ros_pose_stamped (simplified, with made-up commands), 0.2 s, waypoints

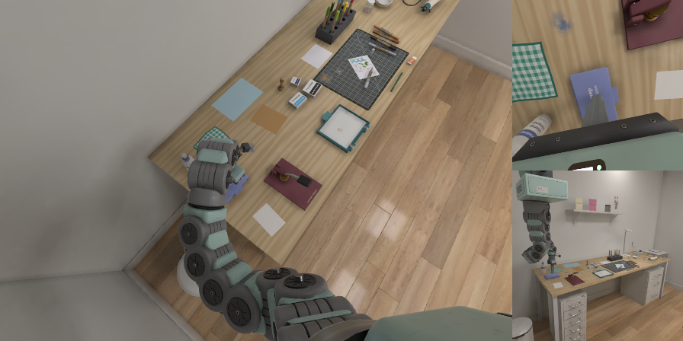R 499 -204 807, 1 1 -100, -100 -1 -1, 0. Base. Camera 254 -44 1614, 22 -29 -93, -79 -61 0
pose: {position: {x: 0.4990, y: -0.2041, z: 0.8068}, orientation: {x: -0.709, y: 0.705, z: -0.002, w: 0.005}}
gripper: {position: 0.0000}
base: {forward: 0.0000, left: 0.0000, turn_left: 0.000}

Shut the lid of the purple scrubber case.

pose: {position: {x: 0.4921, y: -0.2043, z: 0.7892}, orientation: {x: -0.709, y: 0.705, z: -0.002, w: 0.004}}
gripper: {position: 0.0001}
base: {forward: -0.0002, left: 0.0000, turn_left: 0.000}
